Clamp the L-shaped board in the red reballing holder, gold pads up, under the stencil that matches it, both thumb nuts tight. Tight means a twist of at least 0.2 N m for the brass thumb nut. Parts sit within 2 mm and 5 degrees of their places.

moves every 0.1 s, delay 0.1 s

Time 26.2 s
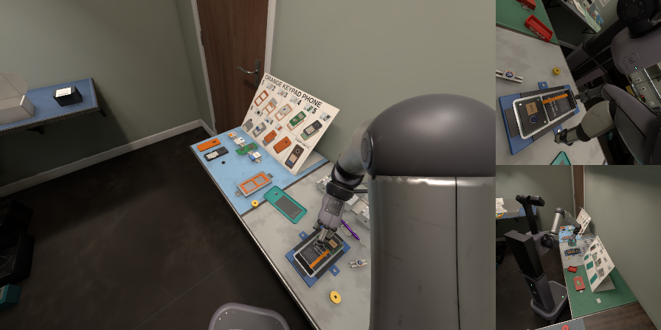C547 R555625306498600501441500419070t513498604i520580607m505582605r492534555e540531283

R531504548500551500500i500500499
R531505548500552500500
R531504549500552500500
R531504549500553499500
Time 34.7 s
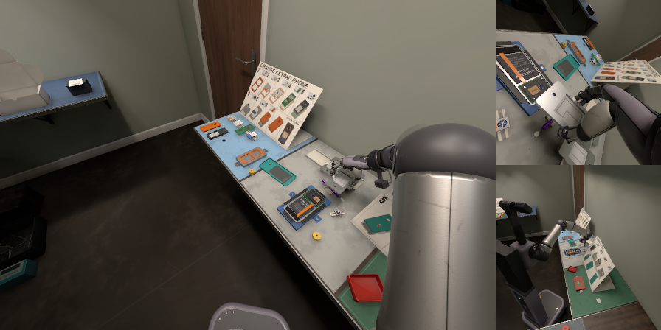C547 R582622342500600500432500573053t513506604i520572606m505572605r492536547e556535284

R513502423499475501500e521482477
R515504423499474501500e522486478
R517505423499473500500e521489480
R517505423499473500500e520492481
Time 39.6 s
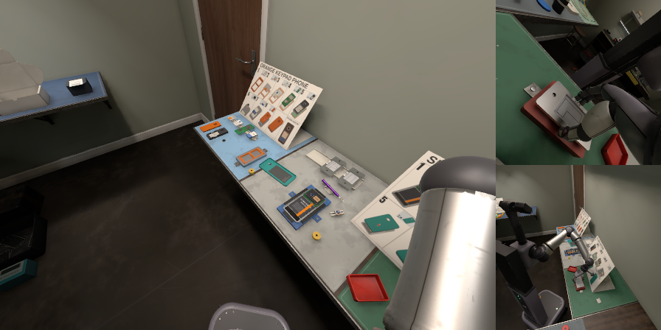C547 R608638240503600496417500444053t512506604i520572605m506572606r492536547e573551286

hold
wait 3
R499500499501500501500
R500501499
R500502499502500501500
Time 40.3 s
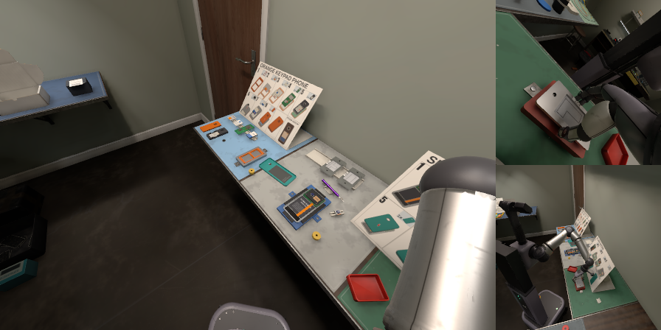C547 R608638239502600496417500444053t512506605i520572605m506572606r492536547e573551285

R500502500502501501500
R499503500502501501500t502517499m499493499
R499502500502501502500
R499502499
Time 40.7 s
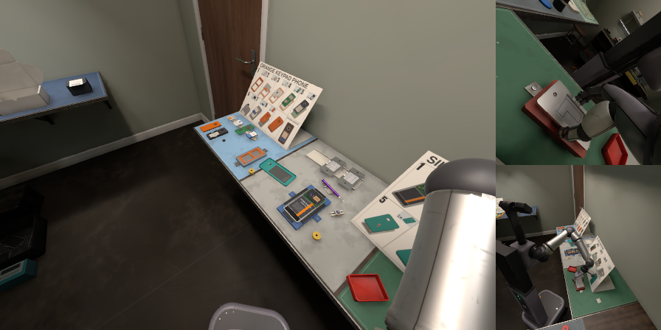C547 R608639239501600498417500445053t512506605i520572605m506572606r492536547e575551285

R499501499502500501500
hold
R499500500501500500500
hold
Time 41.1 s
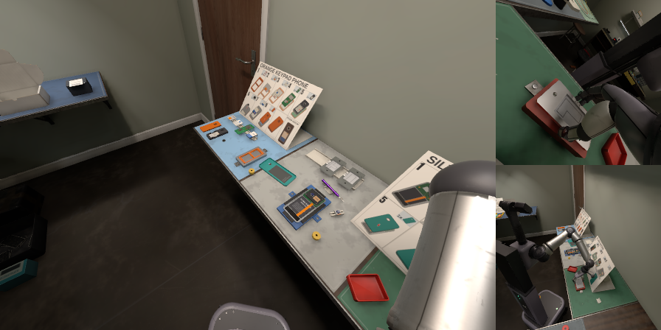C547 R608640239500600500417500445053t513506605i520572605m505572606r492536547e576551284

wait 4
Rt501508500i500496500m500497500
Rt501500500i500499500m500499500
Rt500499500i500502500m500502500
Rt500498500i500503500m500503500
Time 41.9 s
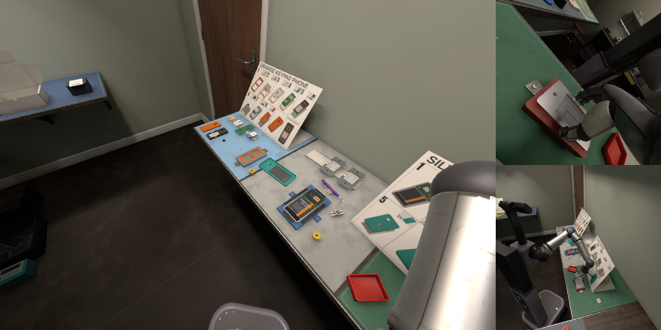C547 R608640239500600500416500445055t513505605i520572605m505573606r492536547e576551284

Rt500497500i500504500m500505500
Rt500495500i500505500m500506500r500499502
Rt500496500m500507500r500499504
Rm500507500r500498506
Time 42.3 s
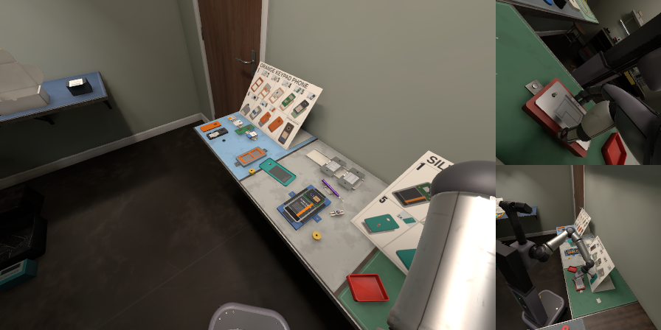C547 R608640239500600500416500445062t513501605i520577605m505575606r492535548e576551284

Rm500505499r500499505
Rm500500499r500499504
R499497500m500498500r500500503
R499491500
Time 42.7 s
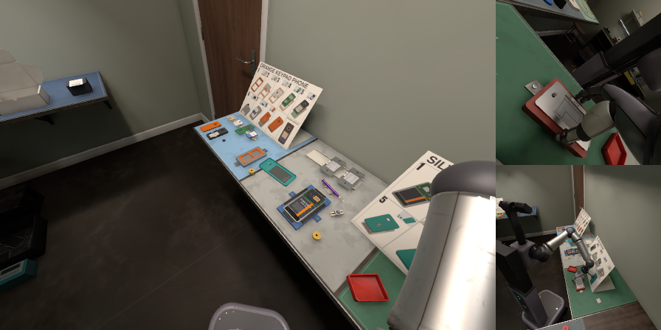C547 R608640239500600500416500445067t513499605i520579605m505581605r492534554e576551284

R499484500t500501500
R499477500
R499474500
R499476500
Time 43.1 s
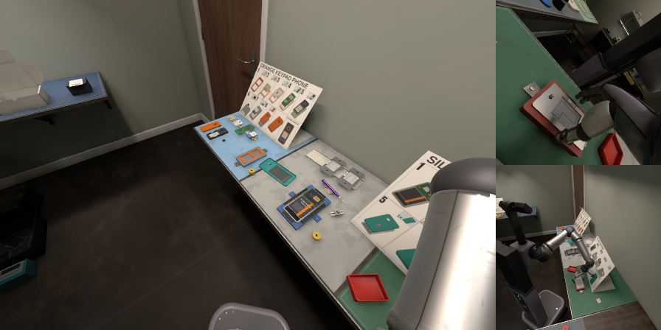C547 R608636239500600500416500445066t513500605i520579605m505579605r492534555e573548284

R499482500
R499489500
hold
hold
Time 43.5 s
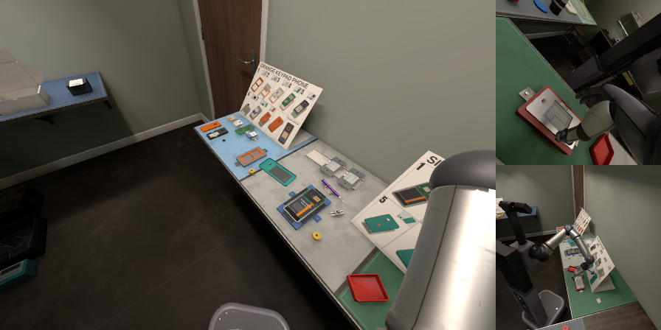C547 R608630240500600500416500445066t513500605i520579605m505579605r492534555e572546284

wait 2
Rt500499500
Rt500497500i499503500m500502500r500499504
Rt500494500i498507500m499505500r499502522
Rt500491499i498507500m499509500r498524543
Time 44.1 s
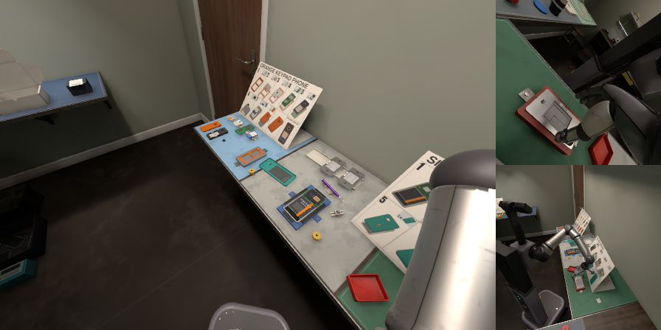C547 R608630239500600500416500445071t513497605i519582605m505580605r492532561e572546284

Rt500492499i498507499m498509500r497548543
Ri499504499r499550526
Rr500532507
Rr500516498
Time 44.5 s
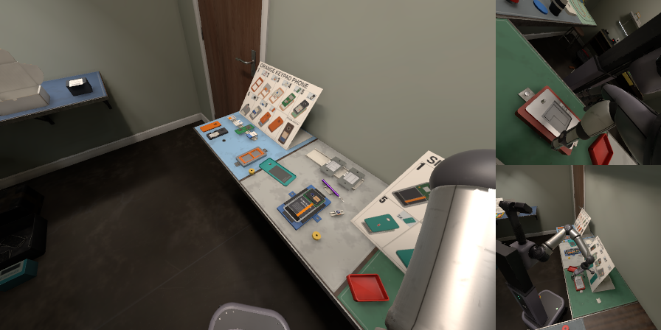C547 R608630239500600500416500445080t513490603i518589604m503589606r490581604e572546284

Rr500509498
hold
hold
hold
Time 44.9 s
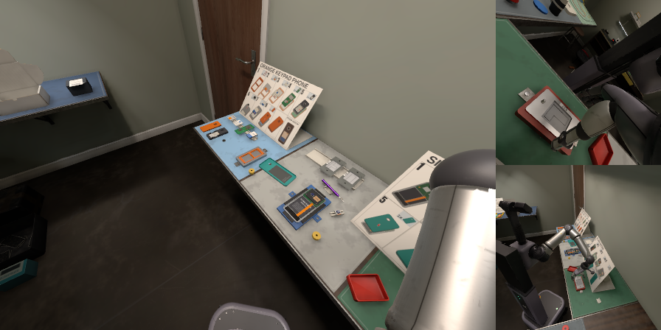C547 R608630239500600500416500445080t513490603i518589604m503589606r490590602e572546284

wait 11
R499494500t500509501i500493501m500495500r500494500
R499489500t500516501i500486501m500488500r500487500
R499481500t500515501i500486501
R499476500t499512500i500489500m500489500r500488500
R499474500t499511500i500489500m500488500r500488500
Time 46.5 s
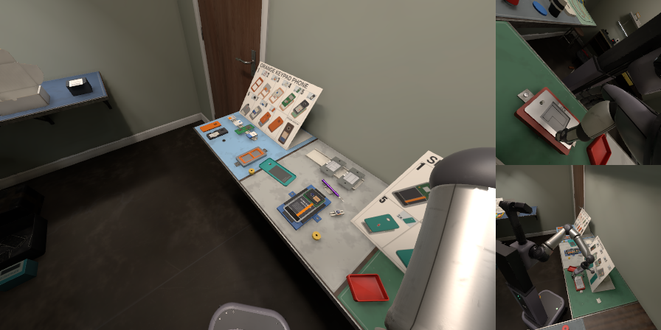C547 R608627239500600500416500445060t513504605i518575606m503579606r490578602e570544284

R499476499t500506500i500491500m500488500r500489500
R499483499t500506500i500496500m500495500r500495500
Ri500497500m500495500r500496500
Rt500504500i500498500m500499500r500498500
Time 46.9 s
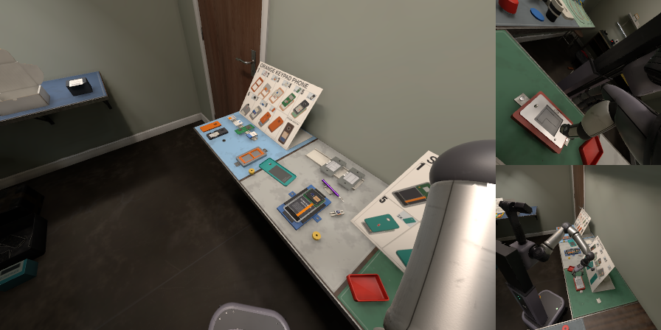C547 R608620239500600500417500445042t513512605i518566606m503568606r490567602e568542283

Rt500501500m500497500
Rt500504499i500497499m500498499
Rt500499500i500500499m500499500
Rt500499500i500501500
R500500502
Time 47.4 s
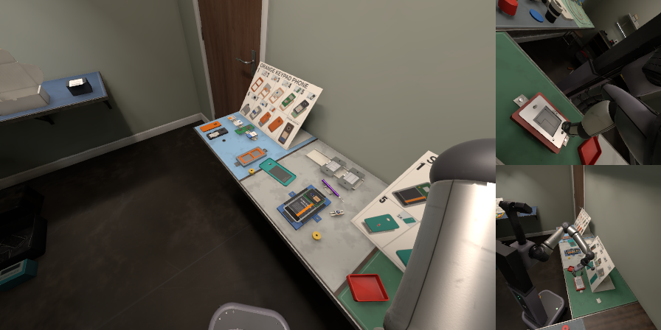C547 R608620239500600500416500445037t513515604i518564605m503565605r490565602e568542283

R501502506500501498500e500497499
R503505513500501495500e498496499
R505509521501502492500e495495500
R507513531502502490500e492495501
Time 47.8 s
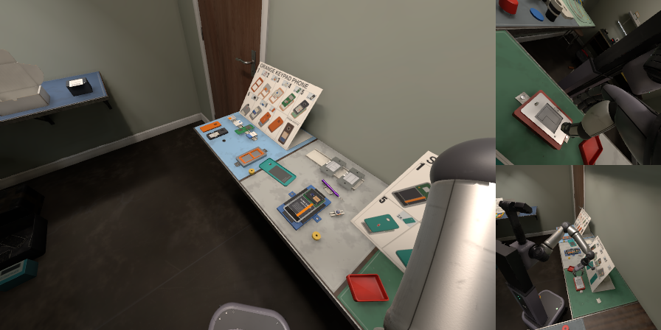C547 R609622242503600500416503446038t512514604i518565605m503565606r490565602e567541283

R509516541504504487500e490495501
R509518553505506484500e487493501
R507519564507508482500e484492502
R503518576509511480500e481490502
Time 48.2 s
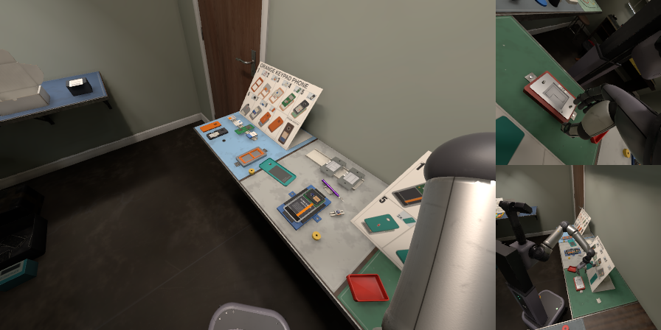C547 R613627256518598504415517450038t512514604i518565605m503565606r490565602e564539284

R497516588512514480500e478489502
R490513600516518480500e475488501
R479509610520522481500e473488500
R466503619523526484500e470487499
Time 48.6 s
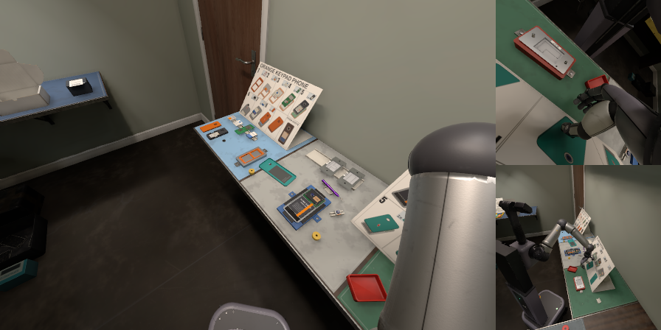C547 R612632285539591512414541469036t513516604i518565605m503565606r490565602e557536285

R451497628527530488500e467487498
R433492633530531492500e465488498
R415488634532527497500t499497501e463491498
R398488629532517499500t499498500e464495500
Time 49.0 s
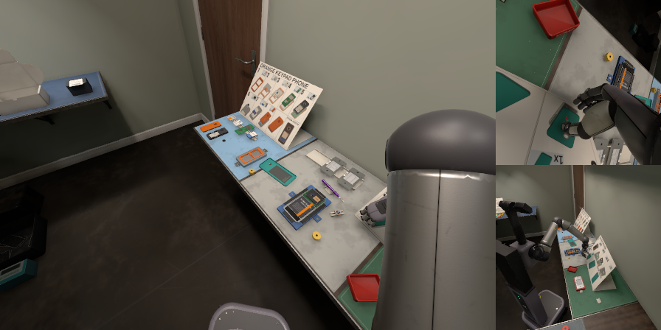C547 R596630324555581521417554509038t513514605i518565605m503565606r490565602e546533284

R383491621531503498500e466502504
R371497610529486494500t500501500e470510508
R361503599528471488500e474519513
R353505587528459482500e478527516
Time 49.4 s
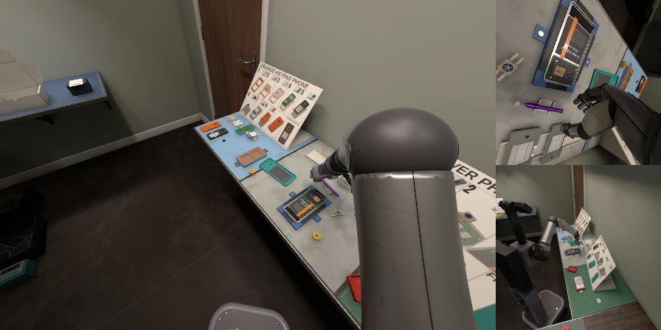C547 R561629360557568547418554521038t513514605i518565605m503565606r490565602e535535286

R348502573528456480500
R349497556528462482500
R359492537526475491500
R376489520522491503500e503537518
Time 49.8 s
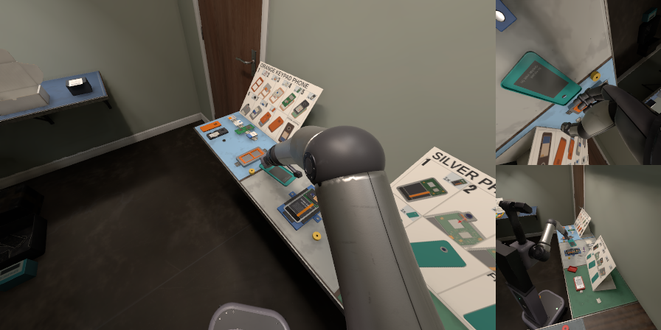C547 R516628381541540582424565506038t513514605i518565605m503565606r490565602e528545291

R399488507516508518500e512538518
R422488498508524531500e517538516
R444489493502536542500e518538514
R463488490497544549500e519536512
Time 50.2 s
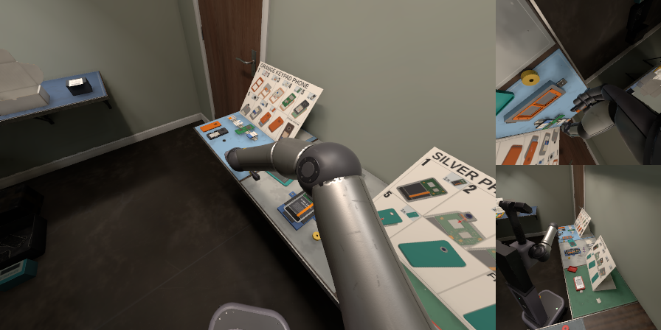C547 R488626382544541580414544526038t513514605i518565605m503565606r490565602e531556296

R478487490494548552500e519534510
R490486492492550552500e520534508
R501485494492551550500e519531506
R511486496491551546500e519530504
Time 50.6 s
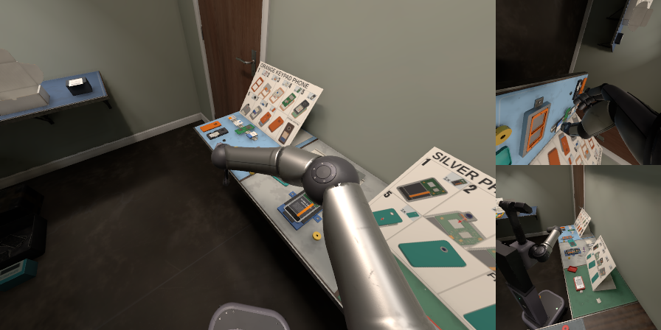C547 R483623378548571551426502567038t513514605i518565605m503565606r490565602e536566299

R519487498491550542500e517528503
R525489499491549538500e517528501
R529491499492546535500
R532494499492544530500
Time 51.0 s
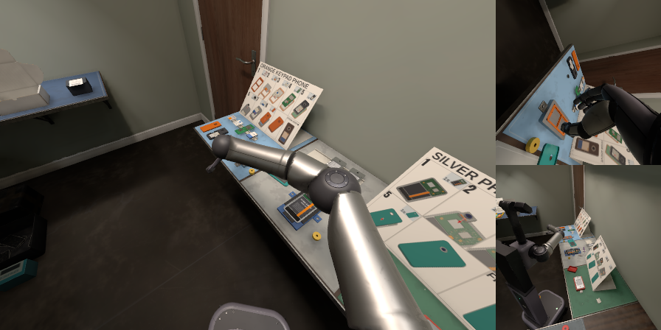C547 R489620377531593522472487595038t513514605i518565605m503565606r490565602e541574300

R532496498493540526500
R530498498493536522500
R528498498494532519500
R525499497495527515500
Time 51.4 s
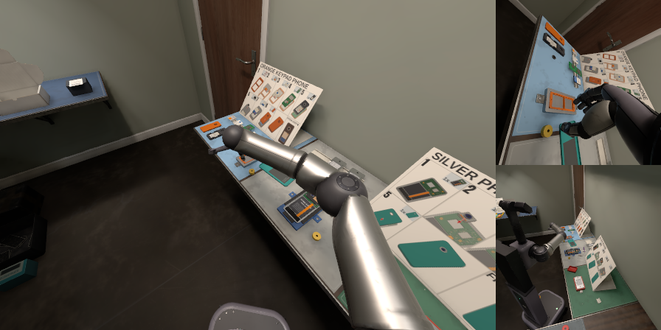C547 R497620376511599506514493599038t513514605i518565605m503565606r490565602e546576299

R521500497496522512500
R516500497497516508500
R510500498498510505500
Re498529498
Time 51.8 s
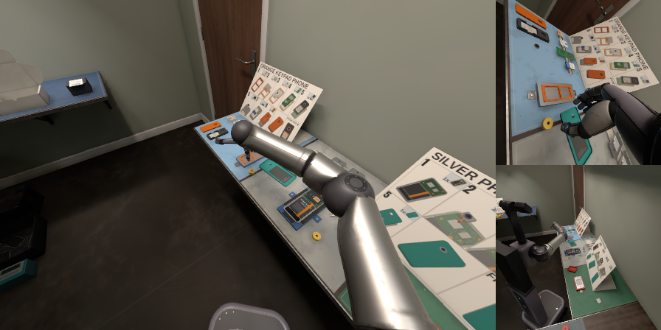C547 R503620376501600501534499594038t513514605i518565605m503565606r490565602e548576299

R502500499499503501500
hold
R501500500500501500500
R500499499
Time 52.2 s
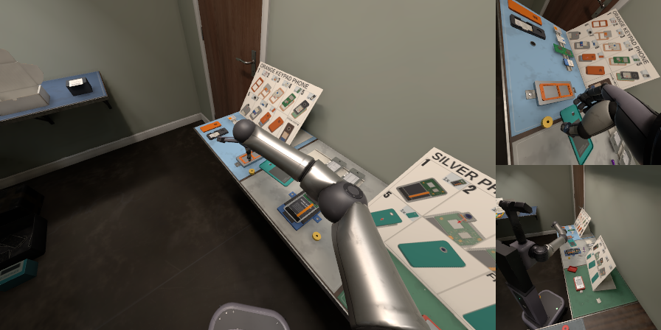C547 R503620375500600500537500593038t513514605i518565605m503565606r490565602e548583299

hold
R499500499
R499508499
R499517499
R499529499
